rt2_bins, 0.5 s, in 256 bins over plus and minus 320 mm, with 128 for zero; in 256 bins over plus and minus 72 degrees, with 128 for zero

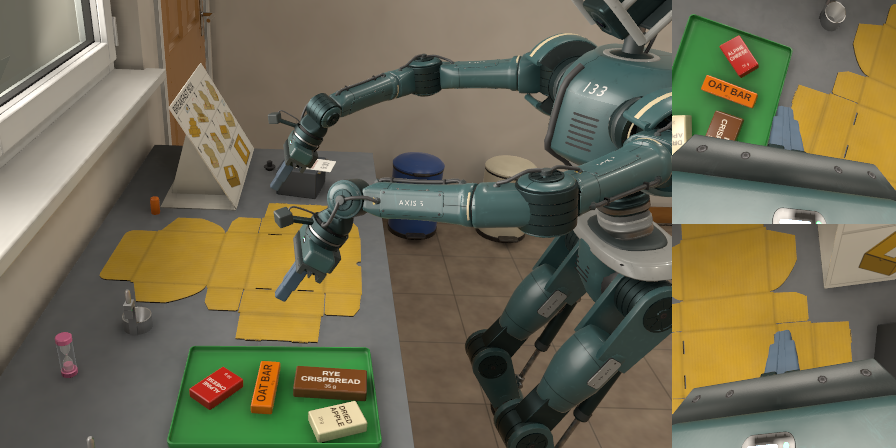R 687 -241 120, 50 -4 -86, -2 -100 3, 0. L 699 219 125, 52 -2 -86, -3 -100 1, 0. Base. Camera 762 1171 761, -14 -87 -46, -99 13 4

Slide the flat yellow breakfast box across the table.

0 128 128 128 128 128 128 255 128 128 128 128 128 128 255 155 126 116
